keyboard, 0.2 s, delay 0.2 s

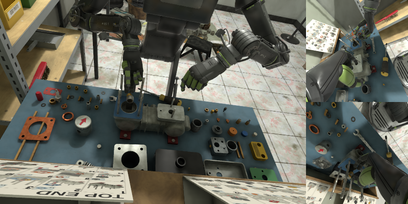R 3 516 515, 10 19 -98, 14 97 20, 27, tips 15 26 124, 24 68 125, 6 67 125, -10 40 67, -22 39 60. L 235 480 519, 0 100 0, 95 0 30, 39, tips 15 -10 124, 15 -84 125, 7 -43 74, -10 -40 66, -21 -39 60. Base. Camera 662, 13 74 66, 98 -18 0

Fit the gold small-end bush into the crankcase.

R> a2 s5 q4 j1
